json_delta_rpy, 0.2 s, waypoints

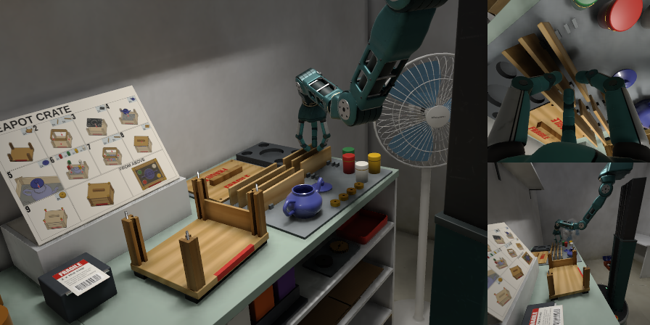R 575 -139 97, -1 1 -100, -71 71 1, 25, tips 0 -21 153, 18 11 152, -18 11 153. Base. Camera -505 752 619, 81 -46 -37, -53 -84 -11

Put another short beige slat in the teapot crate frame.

{"arm": {"position": {"x": 0.0, "y": -1.7, "z": -3.6}, "rotation": {"roll": -0.3, "pitch": -0.1, "yaw": 0.1}, "thumb": {"thumb_x": 0.0, "thumb_y": 0.2, "thumb_z": 0.0}, "index": {"index_x": 0.3, "index_y": -0.4, "index_z": -0.1}, "middle": {"middle_x": 0.0, "middle_y": -0.2, "middle_z": 0.0}}}
